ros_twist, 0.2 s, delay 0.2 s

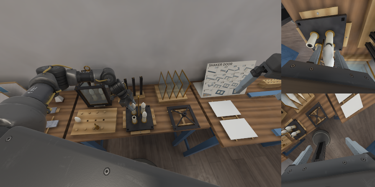R 427 -308 506, 0 0 -100, 0 -100 0, 110. L 485 167 131, 1 -42 -91, 100 1 1, 45. Base. Head 14 52. Camera 123 19 774, 60 15 -79, 25 -97 0

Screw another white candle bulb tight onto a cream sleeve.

right_twist: {linear: {x: 0.000, y: 0.000, z: 0.000}, angular: {x: 0.00, y: 0.00, z: 0.00}}
right_gripper: {position: 0.110}
left_twist: {linear: {x: -0.003, y: 0.002, z: 0.001}, angular: {x: 0.00, y: 0.00, z: 2.08}}
left_gripper: {position: 0.045}
cmd_vel: {linear: {x: 0.000, y: 0.000}, angular: {z: 0.00}}
head: {pan: 0.00, tilt: 0.00}
